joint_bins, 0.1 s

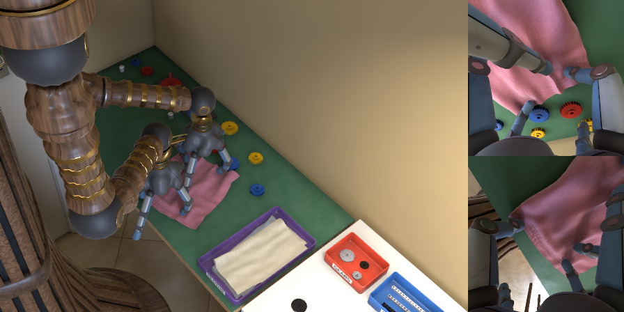R joints -75 -3 21 74 1 -71 103, 325 79 798, 0 0 -100, 65 -76 0, 116, tips 0 -69 179, 143 0 160, 0 66 179, -146 0 157. L joints 46 -2 -55 72 -4 -70 -37, 492 170 797, 3 3 -100, -68 73 0, 94, tips 0 61 178, 136 0 166, 0 -52 177, -136 0 166. Torso joints 723. Base. Camera 21 -1018 2297, 29 59 -75, 91 -41 3

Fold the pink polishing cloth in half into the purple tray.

128 128 128 128 128 128 128 156 128 128 128 128 128 128 128 128 128 128 128 128 128 128 128 128 128 128 128 123 128 128 128 129 128 128 128 128 128 128 128 128 128 128 128 128
